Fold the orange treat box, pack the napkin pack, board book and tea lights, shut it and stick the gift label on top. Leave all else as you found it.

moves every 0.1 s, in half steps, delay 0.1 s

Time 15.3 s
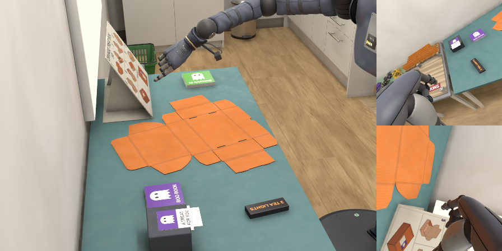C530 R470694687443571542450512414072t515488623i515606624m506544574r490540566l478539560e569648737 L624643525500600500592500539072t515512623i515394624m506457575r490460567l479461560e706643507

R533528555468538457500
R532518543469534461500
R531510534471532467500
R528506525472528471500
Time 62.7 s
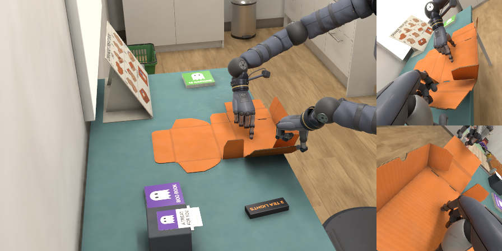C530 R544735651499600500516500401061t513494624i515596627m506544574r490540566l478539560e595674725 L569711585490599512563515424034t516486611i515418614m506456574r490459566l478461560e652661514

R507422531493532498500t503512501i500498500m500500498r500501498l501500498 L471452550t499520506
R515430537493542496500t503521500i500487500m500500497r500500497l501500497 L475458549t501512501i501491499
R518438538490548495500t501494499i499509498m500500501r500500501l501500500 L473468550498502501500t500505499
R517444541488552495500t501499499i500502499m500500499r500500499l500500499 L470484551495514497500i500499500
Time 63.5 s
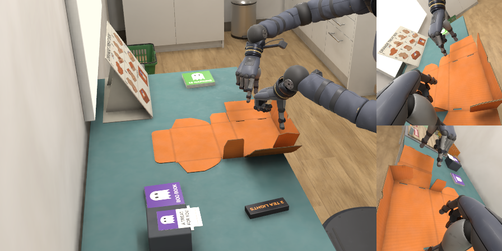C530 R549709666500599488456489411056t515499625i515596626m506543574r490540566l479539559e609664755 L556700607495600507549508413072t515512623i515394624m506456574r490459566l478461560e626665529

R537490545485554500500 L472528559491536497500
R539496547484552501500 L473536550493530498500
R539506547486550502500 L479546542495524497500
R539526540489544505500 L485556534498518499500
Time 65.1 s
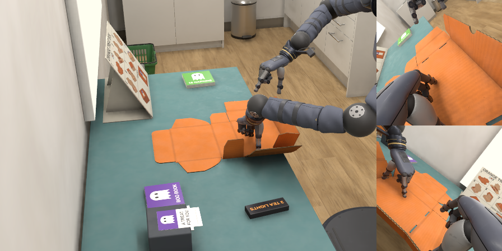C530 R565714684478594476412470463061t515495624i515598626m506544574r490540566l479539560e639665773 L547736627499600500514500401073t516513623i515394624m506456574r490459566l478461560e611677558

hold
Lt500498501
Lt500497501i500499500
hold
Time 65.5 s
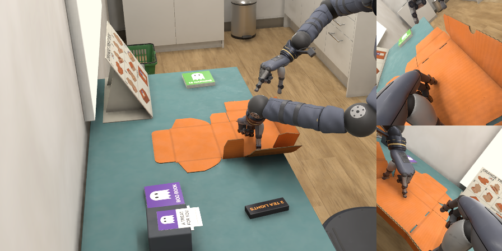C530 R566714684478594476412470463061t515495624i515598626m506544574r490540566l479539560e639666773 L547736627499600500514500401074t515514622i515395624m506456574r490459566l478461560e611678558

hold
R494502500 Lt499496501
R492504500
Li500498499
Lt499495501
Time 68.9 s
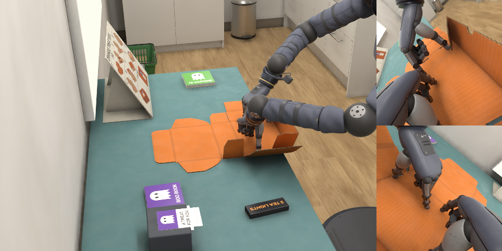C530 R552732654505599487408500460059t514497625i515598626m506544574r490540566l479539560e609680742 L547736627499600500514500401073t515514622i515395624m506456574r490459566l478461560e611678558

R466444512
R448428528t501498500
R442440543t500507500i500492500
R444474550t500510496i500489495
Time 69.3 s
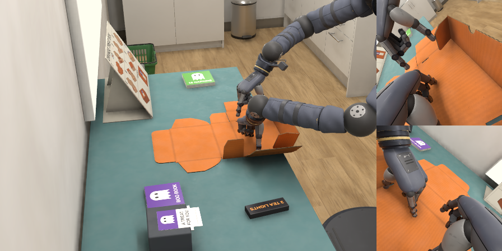C530 R545718658505599487408499461060t515496625i515598626m506544574r490540566l479539560e606675744 L547736627499600500514500401073t515513622i515395624m506456574r490459566l478461560e611677558

R447504552t500509494i500490493 Li501502501
R448512549t500508488i501489483
R450514542501494502500t501510485i501489486
R454516535501480504500t500510492i500495497
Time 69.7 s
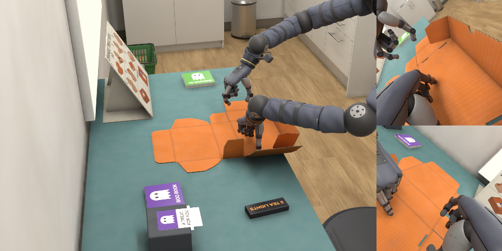C530 R535718669505599487408500460037t516510616i516580613m506544574r490540566l479539560e606671747 L547736627499600500514500401073t515513622i515394624m506456574r490459566l478461560e611677558

R456518528500470508500t500513495i501492499m500500498r500501498l500500498e493484504
R457520524499466511500t500503497i500498498m499500500r500501500l500499500 Li500503501
R458522521499464511500t500499497i500501496m500500501
R462524518501464510500t500497498i499503498m500500501r500500501l500500501 Li500504501
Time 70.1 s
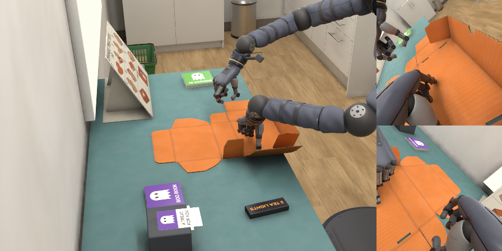C530 R526721675502599488420494440023t516521607i516573608m506544574r490541566l479539559e604668747 L547736627499600500514500401073t515513622i515394623m506456574r490459566l478461560e611677558

R462522518502462512500i500501500
R462522520500462513500
R462522520499464511500
R466522519500468508500 Li500505502
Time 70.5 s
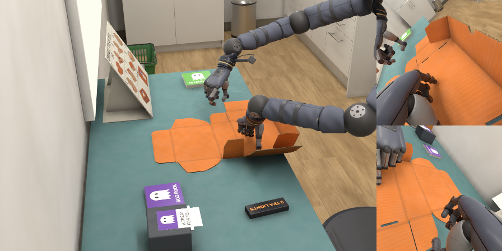C530 R518726679497599488440488421026t516519606i516575608m506544574r490541566l478539560e601669742 L547736627499600500514500401074t515513622i515393623m506456574r490459566l478461560e611677558

R475516514502476508500
R484512509502484506500
R489508505501490504500
Li501505501
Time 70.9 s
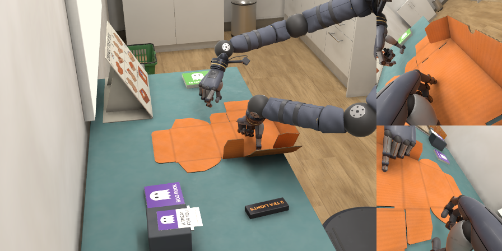C530 R514728682494599487454486412026t516518606i516575608m506544574r490541566l478539560e598671735 L547736627499600500514500401073t515513622i515394623m506456574r490459566l478461560e611677558

hold
Li501506502
hold
hold
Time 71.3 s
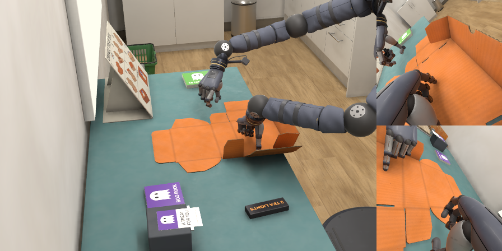C530 R513728682493599488455486412026t516518606i516575608m506544574r490541566l478539560e598671735 L547736627499600500514500401074t515513622i515393623m506456574r490459566l478461560e611677558

Li501507502
R496506501 Li501508502
Li500509502
Li500510503
Li500511503
Li501513503
Li501514503
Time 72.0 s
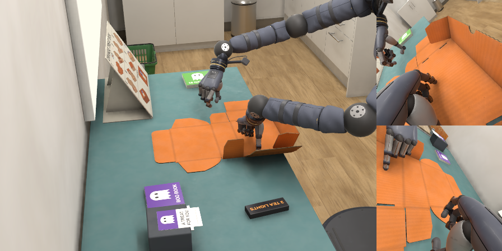C530 R513729682493599488455486412026t516518606i516575608m506544574r490541566l478539560e598671735 L547736627499600500514500401074t515514622i515394623m506456574r490459566l478461560e611678558

Li501514504
hold
R496504499
hold
hold
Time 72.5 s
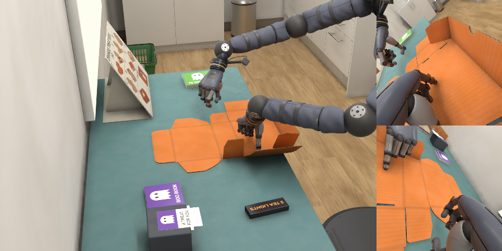C530 R513729682493599488455486412026t516518606i516575608m506544574r490541566l478539560e598671735 L547736627499600500514501401073t515514622i515395624m506456574r490459566l478461560e611678558

R496536501 Lt497493501
R496566501
R497560497
R496534493
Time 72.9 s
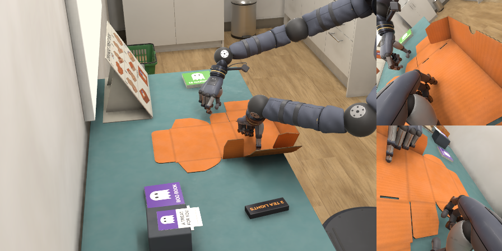C530 R513737682493599488455486412026t516518606i516575608m506544574r490541566l478539560e598674731 L547736627499600500514501401073t515513622i515395624m506456574r490459566l478461560e611678558

R500518485 Lt498494501
R501508483
R500504485t501500501
R497496489t503500501 Li501513503
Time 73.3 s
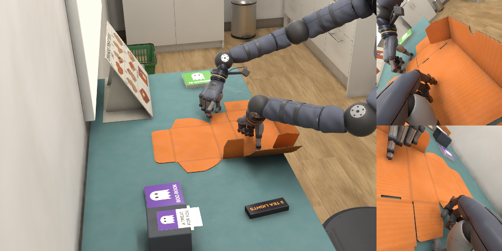C530 R514739680493599488455486412027t514518606i516575608m506544574r490541566l478539560e598675729 L547736627499600500514501401071t514512622i515396624m506456574r490459566l478461560e611678558

R497488489
R498478488
R501466483t504502499 Lt500496501
R501458475t504503498e495480518
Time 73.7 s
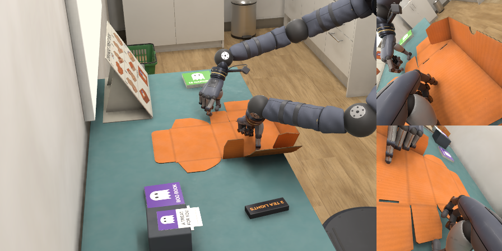C530 R514735680493599488455486412028t514517608i516575608m506544574r490541566l478539560e598674730 L547736627499600501514501401070t514511622i515397624m506456574r490459566l478461560e611678558

R502452460
R506452444t505503498 Lt500496501
R509466428t505503499
R511484419
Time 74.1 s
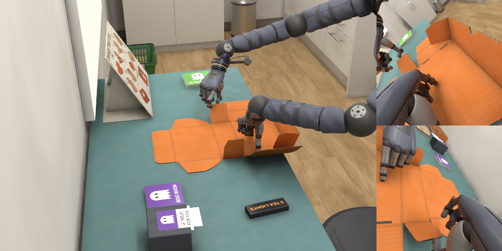C530 R515724672493599488455486412026t516519606i516575608m506544574r490541566l478539560e596670734 L547736627499600501514502401070t514512622i515397624m506456574r490459566l478461560e612678558

R512510415 Lt501495501
R509530420 Lt501496501
R507550433t501496501
R505556446t500496501 L501526496t502497501
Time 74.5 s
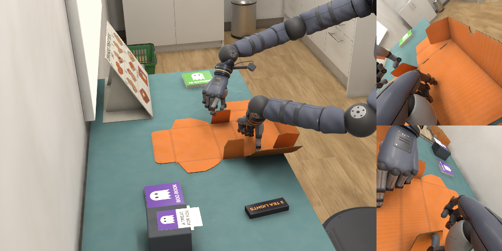C530 R517725655494599488456487411023t519521605i516575608m506544574r490541566l478539560e594670727 L547736627499600501514501401070t514511622i515396624m506456574r490459566l478461560e611678558

R503554461t499497501 Li501512503
R503554474
R500540485t498499501
R496522495
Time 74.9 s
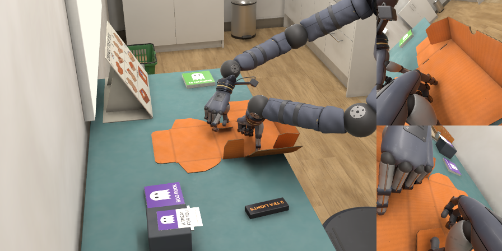C530 R519736647494599488455486412027t519518606i516575608m506544574r490541566l478539560e594675718 L547736627499600501514501401070t515512622i516397624m506456574r490459566l478461560e611678558

R495494504t498500500e496490507
R493474512t497500500
R490454528 L502526493
R491444545
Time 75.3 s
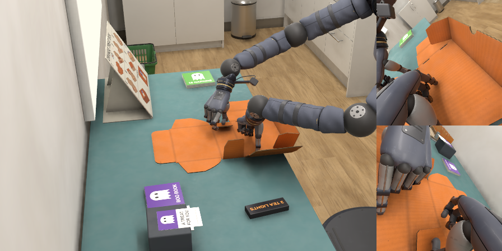C530 R518732649493599488455486412027t516518606i516575608m506544574r490541566l478539560e594674720 L547736627499600501514501401070t515511623i516397625m506456574r490459566l478461560e611678558

R489444560t500501500
R488452564
R489458547
R495466533
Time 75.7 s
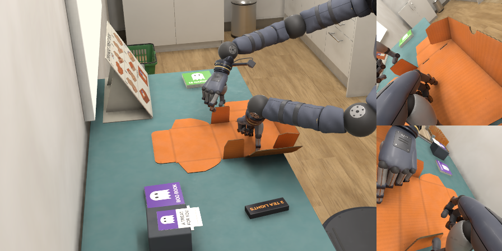C530 R516720662493599488455486412026t516519606i516575608m506544574r490541566l478539560e595669730 L547736627499600501514501401070t515511623i516397624m506456574r490459566l478461560e611678558

R514482552
R533496580499500498500e538492576
R545504593
R551508591498502501500
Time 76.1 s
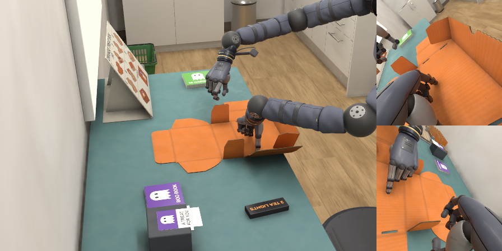C530 R522716675493599488455486412026t516519606i516575608m506544574r490541566l478539560e599667741 L547736627499600501514501401069t516511623i516397624m506456574r490459566l478461560e611678558

R558512581494510502500
R565516570491520505500 Lt500497500i500512502
R574520563488526508500
R579522560486528508500 Li500512503
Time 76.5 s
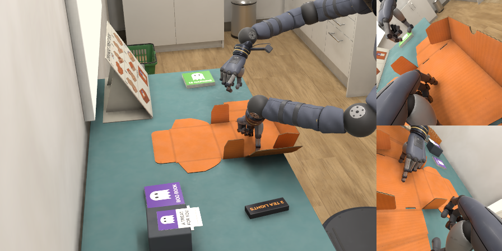C530 R536718692488598484447480418026t516519606i516575608m506544574r490541566l478539560e616666760 L547736627499600501514501401070t515511623i516397624m506456574r490459566l478461560e611678558

R581522559488530508500 Li500512503
R578522558488528508500 Lt501496501
R567520549490524507500 L503526495
R555516542492520507500
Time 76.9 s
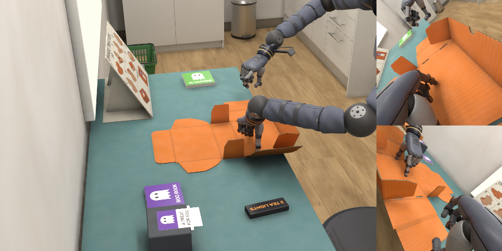C530 R554723705477595479432469434026t516519606i516575608m506544574r490541566l478539560e637658775 L547736627499600501514501401070t515511622i515397624m506456574r490459566l478461560e611678558

R540512530493514504500
R527510519495510504500
R515508508496506501500 Lt501496501
R506506505
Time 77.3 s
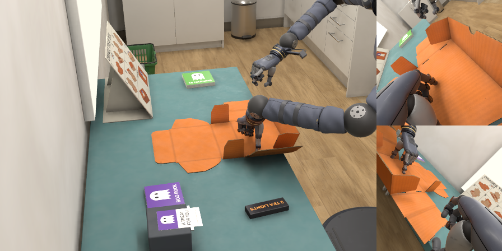C530 R562724711471593476428462442026t516519606i516575608m506544574r490541566l478539560e648652780 L547736627499600501514501401070t515511622i515397624m506456574r490459566l478461560e611678558

hold
hold
R496504499
Lt502497501i501512503
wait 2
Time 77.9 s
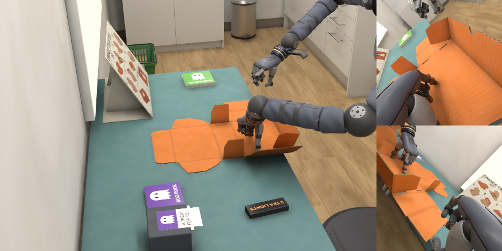C530 R562724711471593476427462443026t516519606i516575608m506544574r490541566l478539560e649652780 L547736627499600501514501401070t515512622i515398625m506456574r490459566l478461560e611678558

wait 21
Lt501497500
R497522497
R496556493
R490576488 Lt501496501
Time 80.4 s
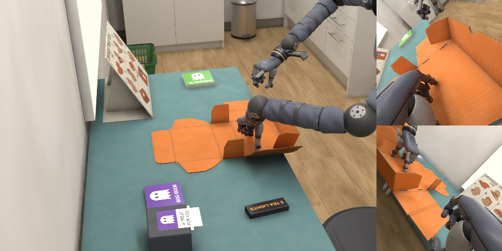C530 R563728711471593476427463443026t516519606i516575608m506544574r490541566l478539560e649654780 L547736627499600501514501401070t515511622i515397625m506456574r490459566l478461560e611678558

R485576486 Lt501497501
R471556473
R452528458
R450502461e469536474
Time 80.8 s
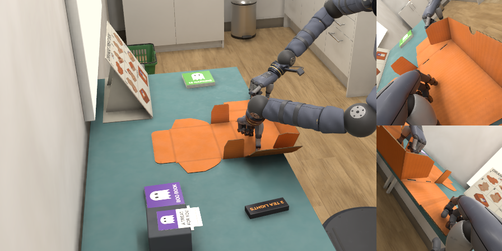C530 R558741706471593476427462443026t516519606i516575608m506544574r490541566l478539560e644665775 L547736627499600501514502401070t515512622i515398625m506456574r490459566l478461560e611678558

R472484483502500499500e487508491
R489470497502498501500e492482507
R495464497501492502500e479456515
R495464491500486500500e467440514
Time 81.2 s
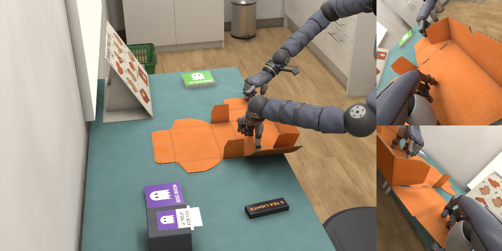C530 R553737702471593477428462441026t516518607i516575608m506544574r490541566l478539560e640668772 L547736627499600501514501401070t515511623i515398625m506456574r490459566l478461560e611678558

R497464490501486498500e464434511
R499468490503488497500e469442507 Lt502497500
R498470488503488497500
R499470484501486496500
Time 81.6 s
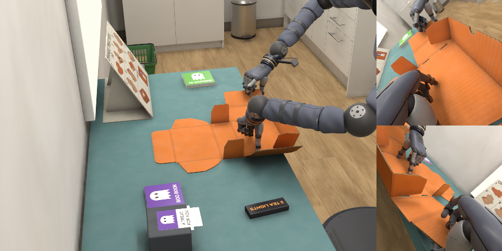C530 R554729700474593475434464434026t516518607i516575608m506544574r490541566l478539560e633655774 L547736627499600501514501401070t515511622i515397625m506456574r490459566l478461560e611678558

R499472484501486496500 Lt501496501
R499472484503486497500t500500499
R499464475505484496500
R501446449510474491500
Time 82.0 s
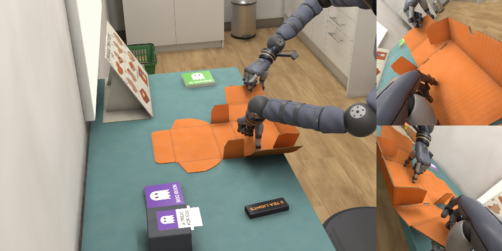C530 R554723697479594475441467427026t516518606i516575608m506544574r490541566l478539560e632654775 L547736627499600501514502401070t515512622i515397625m506456574r490459566l478461560e611678558

R505436425514468490500t501501500
R506440410515472489500
R508454402515480489500t501502499e429498459
R507470393512486492500e424504448
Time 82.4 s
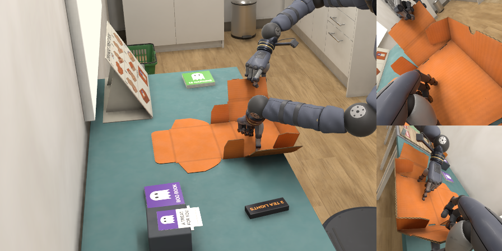C530 R557710681490598481456479413028t517517608i516575608m506544574r490541566l478539560e623652771 L547736627499600501514501401070t515511622i515397625m506456574r490459566l478461560e611678558

R506484408509492495500r499499500 Li502511503
R500494460503496497500t500504497
R492500515r500499500
R487508554
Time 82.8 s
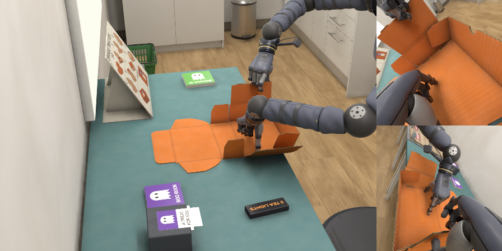C530 R559706668493599486461485409027t516518607i516575608m506544575r490540566l478539560e612653763 L547736627499600501514501401069t516511622i516397625m506456574r490459566l478461560e611678558

R486520569t501502499
R486530571
R487538569t500499501r500501500 Li501511502
R488550564t499498501r500501501
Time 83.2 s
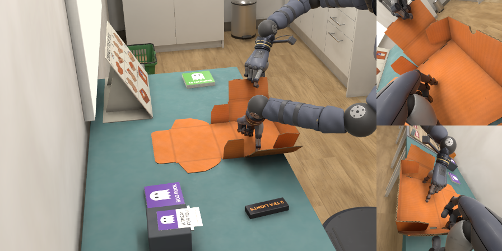C530 R556710682493599486461484410024t517521605i516575608m506544574r490540565l478539560e619652768 L547736627499600501514501401069t515511622i516397625m506456574r490459566l478461560e611678558

R488544562
R485508567r500500501
R478472557t500504500i500495500 L505520496i501512503
R462456505e481486493 L509502501
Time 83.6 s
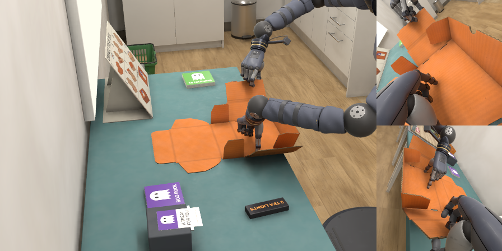C530 R554714697493599486460484410026t516519606i516575608m506544574r490540566l478539560e625652772 L547736627499600501514501401069t515511622i516397624m506456574r490459566l478461560e611678558

R444452454i501495500e447494470 L514486512i501512503
R437456431i501495500 L521486529t501500500
R437470431503496503500t501501500 L524496539t499504500i500498500
R437492436509482510500t501503500i500497500 L519512528i499489498
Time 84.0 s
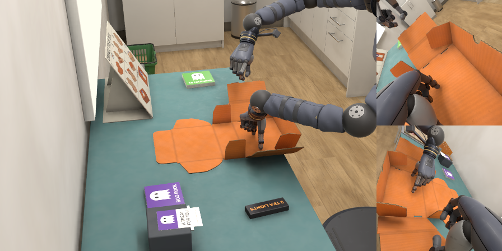C530 R542705688494599486461485409018t516523606i517568608m506544574r490540566l478539560e616651767 L550734632500600499514499401062t516509623i516408627m506456574r490459566l478461560e611677558

R433514439515468516500t501504500 L507522510i499488497
R429530438517462522500t500503500 L500526500i500491497
R431540437517462522500t500502499i501496498m500500499r500500499l501500499 L499530498i500494498
R438538446516466518500t500501500i500499500m500500501r500500499l501500500 L501528498
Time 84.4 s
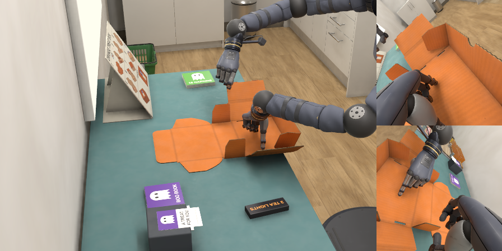C530 R527708674484598494485492401013t517527606i517566608m506544574r490540566l478539560e600655750 L552736634499600500514501401071t515512623i515397625m506456574r490459566l478461560e612679559

R445532458513472515500i500501500m500500501r499500500e458504423 L501528498i500494498
R459524475508482512500r500500501
R475516487504490507500 Li500494498
R488508495 L502528499
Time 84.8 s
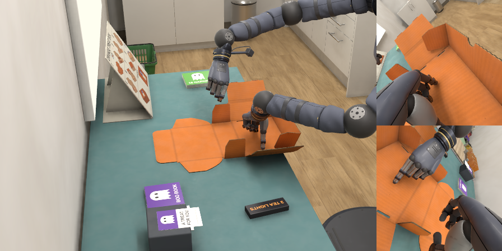C530 R517714666474597498504499400012t517528606i518566608m506543575r490540566l479539560e591657733 L552736634499600500514501401071t516512623i515396624m506456574r490459566l478461560e612679560

R494504500 Li500494498
R494504500500500500500 Li500493497
L501528498
hold
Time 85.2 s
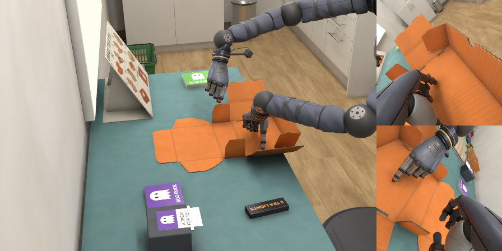C530 R516714666474596499505500400012t517528606i518566608m506543575r490540566l479539560e590657731 L552736635499600500514500401074t515514622i515393623m506456574r490459566l478461560e612679560

hold
R498502499
Lt499497500i500498499
Li500499499
hold
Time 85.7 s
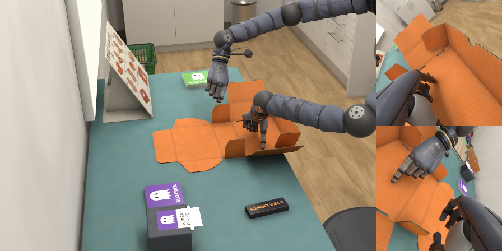C530 R516714666474596499505500400012t517528606i518566608m506543575r490540566l479539560e590657731 L552736634499600499514500401075t515514622i515392622m506456574r490459566l478461560e612679560

Li501501500
Lt500495501i501504502
Lt500494502i501507503
Lt500493502i501510504
Li501512504
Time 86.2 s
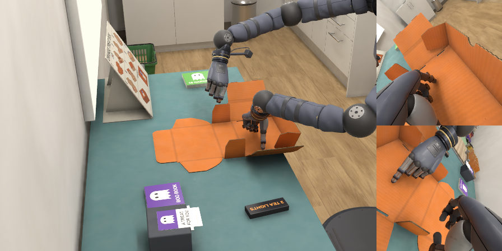C530 R516714666474596499505500400012t517528606i518566608m506543575r490540566l479539560e590657731 L552736634499600499514499401075t515514622i515392622m506456574r490459566l478461560e612679560

Li501514504
Lt499493501i501515504
Lt499494501i501516504
hold
hold
Li501515504
hold
hold
Lt498493502
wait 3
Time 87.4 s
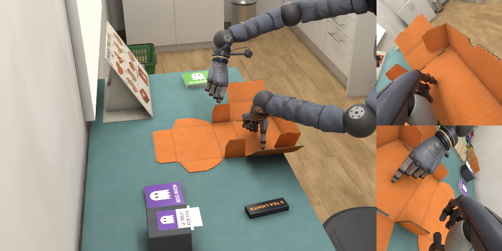C530 R516714666474596499505500400012t517528606i518566608m506543575r490540566l479539560e590657731 L552736635499600501514501401075t515515622i515395624m506456574r490459566l478461560e612679560

hold
Lt498493501
R494514502
R491536505
R489554505
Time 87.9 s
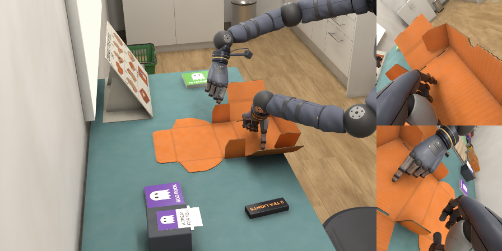C530 R516716666474596499505500400012t517528606i518566608m506543575r490540566l479539560e590658731 L552736635499600500514500401074t515514622i515394623m506456574r490459566l478461560e612679560

R488562508
R489550505t500505500i500495500
R495526504 Lt498493502
Ri500495500
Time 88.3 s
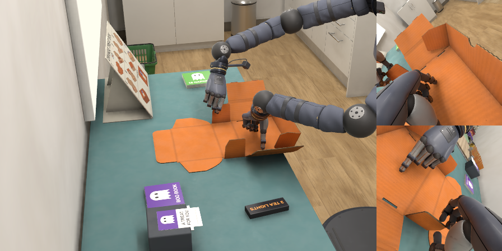C530 R515726667474597498505500400009t517530606i518564608m506543575r490540566l479539560e590663727 L552736635499600500514500401074t515514622i515394623m506456574r490459566l478461560e612679560

Rt500502500i501495500
R496504499i501495500
Rt500502500i500495500
Rt500503500i500495500
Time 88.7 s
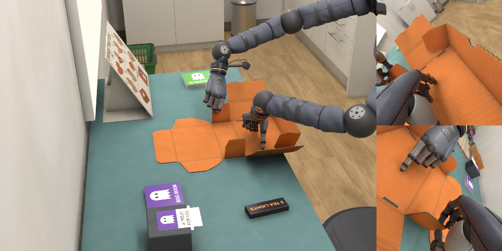C530 R515727667474596499505500400003t517533606i519558608m506543575r490540566l479539560e590663727 L552736635499600501514501401074t515515622i515395624m506456574r490459566l478461560e612679560

Rt500503500i500495500
Rt500503500i501495500
Rt500503500
Rt500499499i500499499
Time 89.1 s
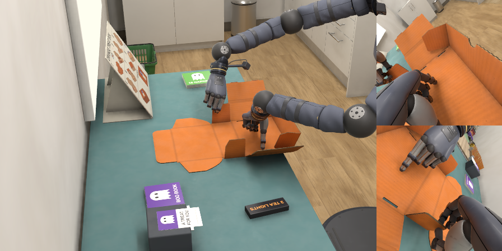C530 R515726667474596499505500400000t517536607i519553609m506543575r490540566l479539560e590663727 L552736635499600501514501401074t515514622i515395624m506456574r490459566l478461560e612679560

Rt501507496i501493495m500500498r500500498l500500499 Li502514504
Rt502515490i503485489m500500497r500500497l500500497 Lt499494501
Rt503521485i505480484m500500497r500500497
Rt503520486m500500497r500500497l501500497
